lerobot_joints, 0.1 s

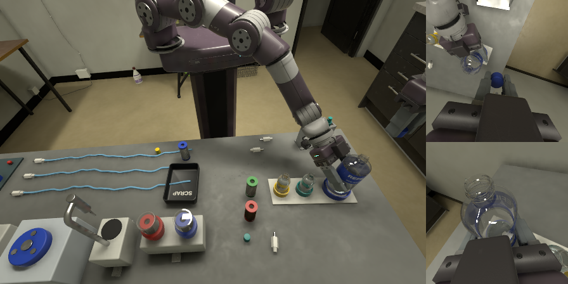R joints -47 81 15 45 54 -24 -39, 579 254 75, 76 32 -56, 40 -92 2, 62. L joints 16 45 12 68 0 54 163, 550 331 237, 1 -1 -100, 0 100 -1, 26. Torso joints 798. Base. Camera 793 -141 596, -66 7 -75, 19 98 -7
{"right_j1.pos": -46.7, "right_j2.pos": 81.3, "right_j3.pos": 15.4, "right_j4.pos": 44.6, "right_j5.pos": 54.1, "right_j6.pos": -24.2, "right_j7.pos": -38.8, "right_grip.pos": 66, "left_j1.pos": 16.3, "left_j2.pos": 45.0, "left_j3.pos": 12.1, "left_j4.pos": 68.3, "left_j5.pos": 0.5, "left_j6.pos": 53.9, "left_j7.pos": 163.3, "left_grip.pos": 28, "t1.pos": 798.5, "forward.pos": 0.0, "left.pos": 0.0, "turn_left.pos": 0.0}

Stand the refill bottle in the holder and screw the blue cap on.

{"right_j1.pos": -46.6, "right_j2.pos": 82.7, "right_j3.pos": 15.0, "right_j4.pos": 43.6, "right_j5.pos": 54.1, "right_j6.pos": -24.2, "right_j7.pos": -38.8, "right_grip.pos": 56, "left_j1.pos": 16.3, "left_j2.pos": 45.0, "left_j3.pos": 12.1, "left_j4.pos": 68.3, "left_j5.pos": 0.5, "left_j6.pos": 53.9, "left_j7.pos": 163.3, "left_grip.pos": 0, "t1.pos": 798.5, "forward.pos": 0.0, "left.pos": 0.1, "turn_left.pos": 0.0}
